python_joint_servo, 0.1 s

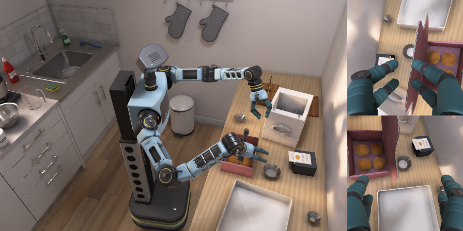R joints 57 54 -30 95 84 -84 46, 579 -266 311, 45 46 -77, 88 -38 28, 112, tips 19 -66 131, 19 66 131, -19 66 131, -19 -66 131. L joints 91 3 -56 50 73 -86 38, 638 -33 357, 31 -41 -86, -94 2 -35, 21, tips 19 19 131, 19 -19 131, -19 -19 131, -19 19 131. Torso joints 673. Base. Camera 438 -1156 1306, -18 74 -65, 98 18 -7
right.servo_j([0.995, 0.949, -0.517, 1.650, 1.471, -1.471, 0.800])
right.gripper.move(0.112)
right.move_thumb(0.019, -0.066, 0.131)
right.move_index(0.019, 0.066, 0.131)
right.move_middle(-0.019, 0.066, 0.131)
right.move_ring(-0.019, -0.066, 0.131)
left.servo_j([1.597, 0.052, -0.985, 0.877, 1.280, -1.496, 0.663])
left.gripper.move(0.021)
left.move_thumb(0.019, 0.019, 0.131)
left.move_index(0.019, -0.019, 0.131)
left.move_middle(-0.019, -0.019, 0.131)
left.move_ring(-0.019, 0.019, 0.131)
torso.move(0.673)
base.move(0.000, 0.000, 0.000)

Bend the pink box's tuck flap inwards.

right.servo_j([0.995, 0.948, -0.518, 1.651, 1.470, -1.471, 0.802])
right.move_thumb(0.019, -0.062, 0.131)
right.move_index(0.019, 0.062, 0.131)
right.move_middle(-0.019, 0.062, 0.131)
right.move_ring(-0.019, -0.062, 0.131)
left.servo_j([1.587, 0.055, -0.988, 0.883, 1.280, -1.494, 0.661])
left.move_thumb(0.019, 0.018, 0.131)
